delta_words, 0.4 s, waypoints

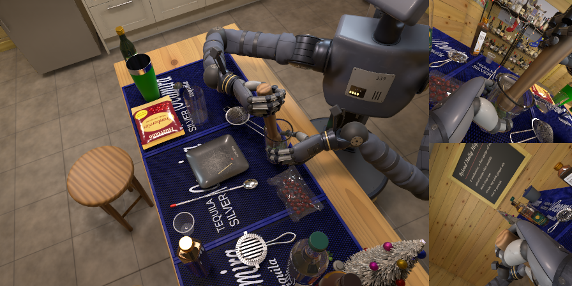R 110 591 554, 99 -12 -13, -13 -3 -99, 0, tips 15 41 122, 19 52 124, 5 50 122, -12 51 120, -27 61 108. L 112 798 543, -70 41 58, 64 0 77, 68, tips 15 -7 125, 21 -89 125, 4 -89 125, -12 -88 122, -28 -86 109. Camera 894, -9 82 57, 99 11 0

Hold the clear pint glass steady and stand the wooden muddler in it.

R down 17 near 1 tipaway 0t502513495i501489495m499500500r500500500l500499500 L right 0 tipaway 0 close 15t500468495i500517499m500509499r500504500l500499500
